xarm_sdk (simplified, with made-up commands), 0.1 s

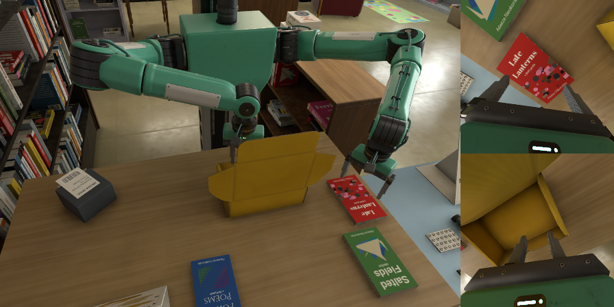R 509 -61 138, 0 0 -100, -32 -95 0, 41. L 635 291 78, 0 0 -100, -86 -52 0, 110. Base. Camera 1120 -268 750, -71 20 -67, 25 97 3
right.set_servo_cartesian([509.4, -61.5, 138.1, 179.9, 0.1, -18.6])
right.set_gripper_position(317)
left.set_servo_cartesian([635.0, 291.3, 78.4, 179.8, 0.1, -58.9])
left.set_gripper_position(850)
base.move(0.0, 0.0, 0.0)

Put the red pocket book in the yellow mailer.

right.set_servo_cartesian([509.5, -61.5, 138.3, 179.9, 0.1, -18.6])
left.set_servo_cartesian([635.2, 291.3, 73.3, 179.7, 0.0, -58.9])
base.move(0.2, 0.0, 0.0)
